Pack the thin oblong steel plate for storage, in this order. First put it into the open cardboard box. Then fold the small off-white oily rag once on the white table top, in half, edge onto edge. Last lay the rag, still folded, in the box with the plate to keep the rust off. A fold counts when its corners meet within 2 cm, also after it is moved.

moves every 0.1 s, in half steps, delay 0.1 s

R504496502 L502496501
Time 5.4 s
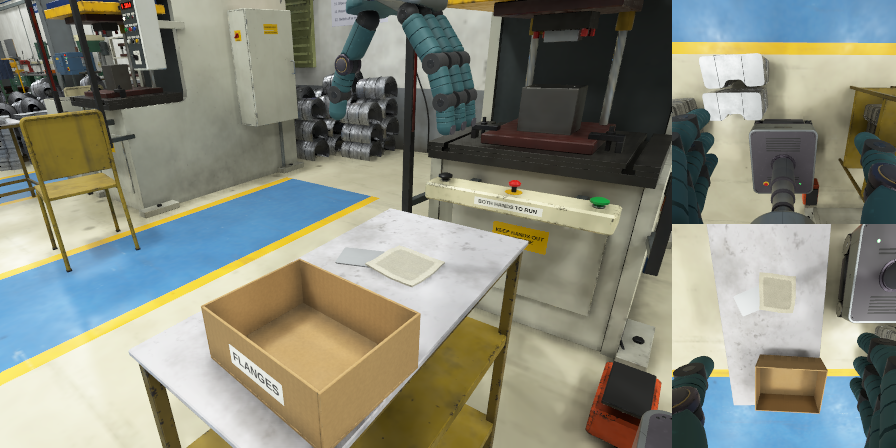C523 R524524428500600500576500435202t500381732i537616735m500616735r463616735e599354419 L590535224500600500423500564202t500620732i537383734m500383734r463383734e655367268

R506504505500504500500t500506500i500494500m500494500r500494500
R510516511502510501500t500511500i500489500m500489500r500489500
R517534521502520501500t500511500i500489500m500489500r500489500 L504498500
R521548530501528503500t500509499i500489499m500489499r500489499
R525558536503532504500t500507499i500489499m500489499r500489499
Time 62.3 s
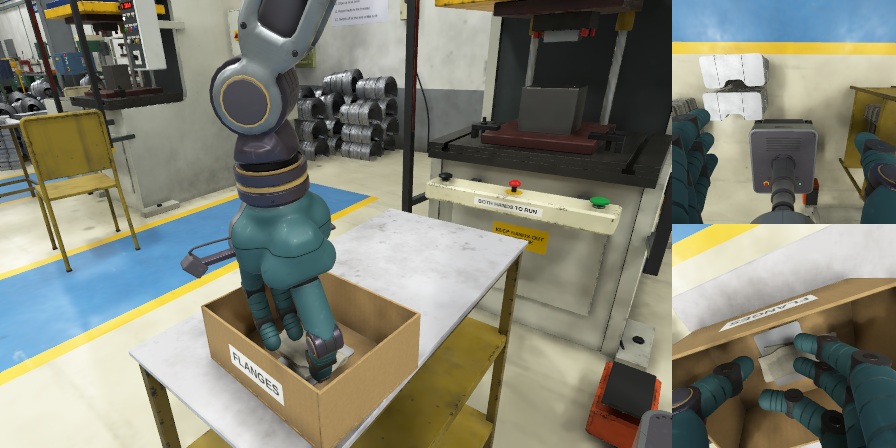C523 R484596372505599512453492588057t500441732i537526734m500526734r463477706e543417346 L590535224500600500423500564202t500620732i537383734m500383734r463383734e655366269

R488508516493496506500r500498495
R482512525488496507500r500498495
R481514526486496507500r500498495
R484514524489496506500r500498495
R491514515493496506500r500498495
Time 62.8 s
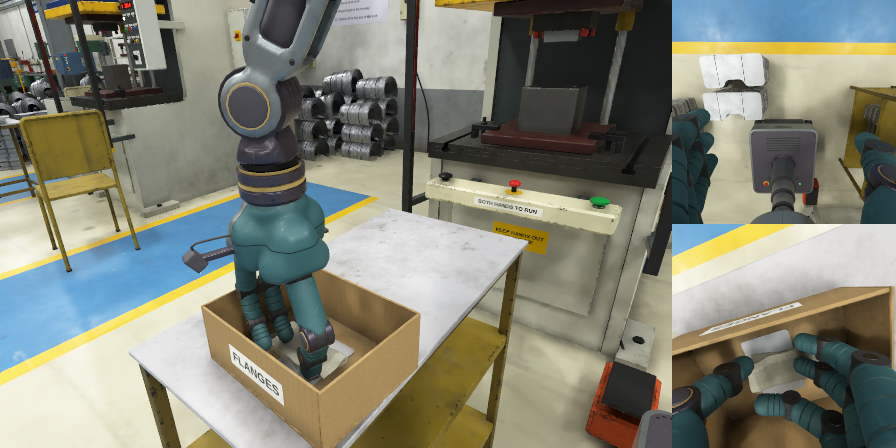C523 R479600377501600505451496587057t500441732i537526734m500526734r463474698e540419356 L590535224500600500423500564202t500620732i537383734m500383734r463383734e655366269

R497514505496498505500r500498495
R501512503r500499495
R503506499r500499495
Rr500499495
Rt500499500r500499495
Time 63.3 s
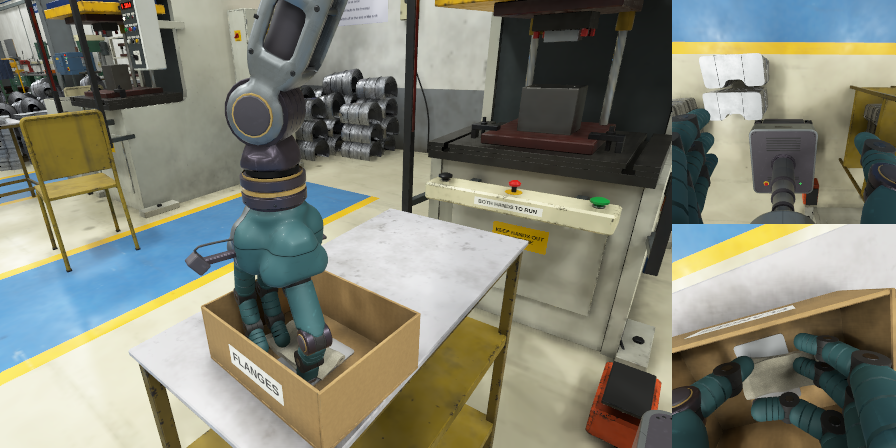C523 R478603378499600502449498586056t500441732i537526734m500525734r463471688e539421363 L590535224500600500424500564202t500620732i537383734m500383734r463383734e655366269

R504502502
Rm500508501
Rm500510500r500500499
Rm500511501
Rm500511501
hold
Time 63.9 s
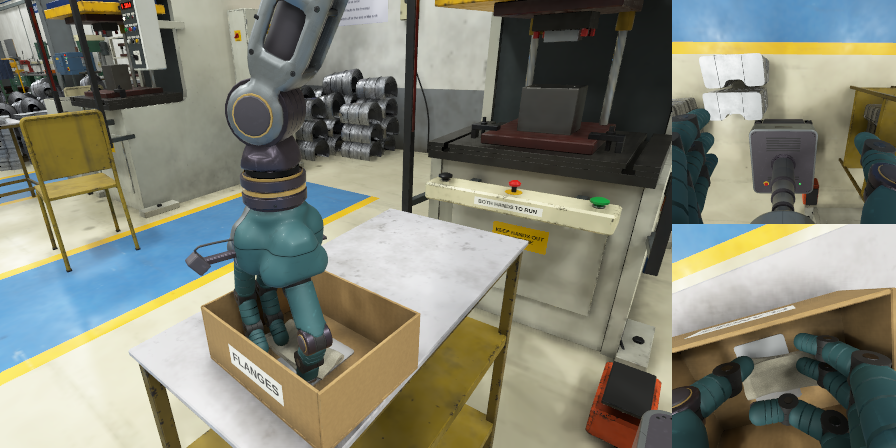C523 R478603378499600502449498586062t500441732i537526734m500531733r463470685e538421363 L590535224500600500423500564202t500620732i537383734m500383734r463383734e655366269

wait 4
Rt500499501
R504502502
hold
hold
R506484501
R510468498502498501500t500499500
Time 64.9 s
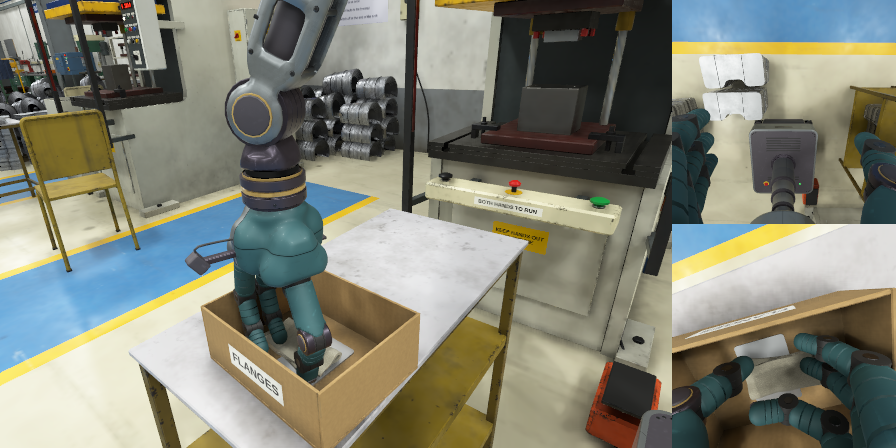C523 R478603378499600501449499586067t500440732i537526734m500536733r463470685e539420363 L590535224500600500423500564202t500620732i537383734m500383734r463383734e655367269

R517464492504488502500
R525472490504476502500
R530480483503470504500
R531484486504470502500
R526486488504478502500
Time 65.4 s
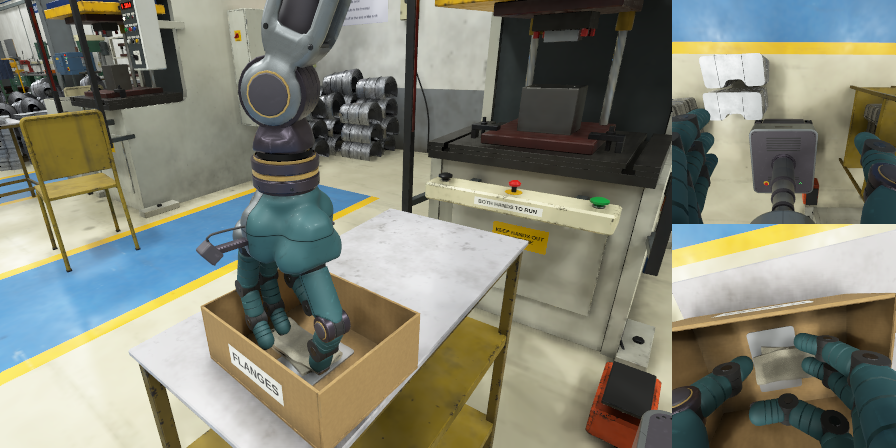C523 R483596375496600503435495576070t500440732i537526734m500538734r463470685e542411362 L590535224501600500423500564202t500620732i537383734m500383734r463383734e655366269

R518488491502484501500
hold
hold
R503496499
hold
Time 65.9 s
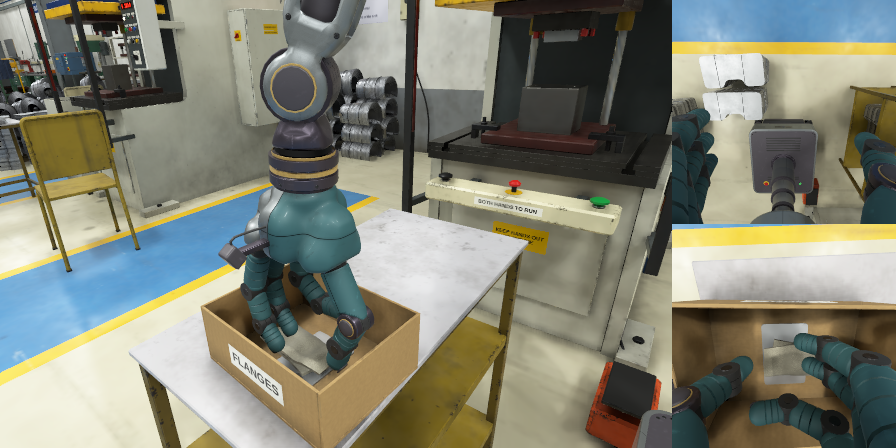C523 R486595374495600504428494569070t500440732i537526734m500538734r463471685e542409361 L590535224500600500423500564202t500620732i537383734m500383734r463383734e655366269

Rt500508499i500507500m500492501
Rm500484495
Rt500507500m500484495
Ri500503500m500484495
Rm500485494
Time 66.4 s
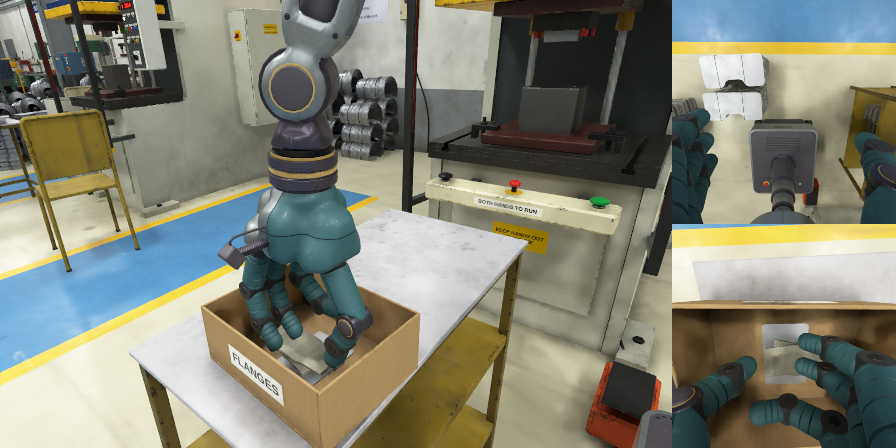C523 R486595374495600504428494569048t500447732i537533734m500523730r463470685e543409361 L590535224500600500423500564202t500620732i537383734m500383734r463383734e655366269

Rt500501500m500485494
Rm500485493
Rm500486493
Rm500486492
Rm500487492
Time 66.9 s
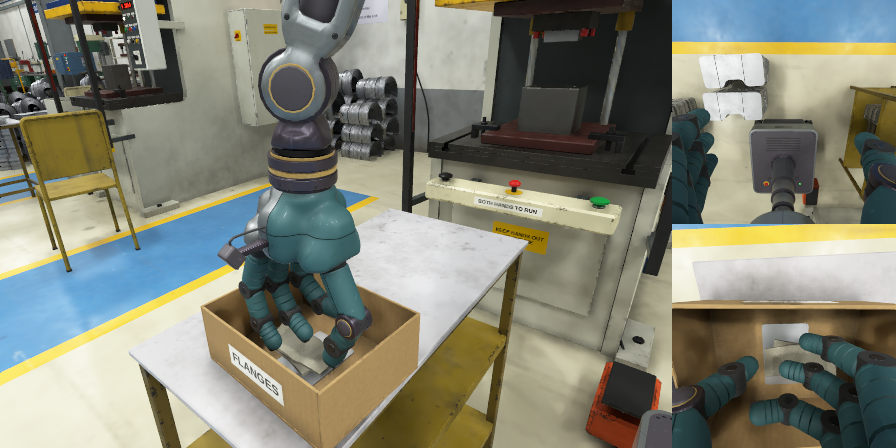C523 R486595374495600504428494569027t500448732i537534734m500503722r463470685e543409361 L590535224500600500423500564202t500620732i537383734m500383734r463383734e655366269

Rm500487491
Rm500487491
Rm500489491
R502498501m500492492
R499510502m500495494
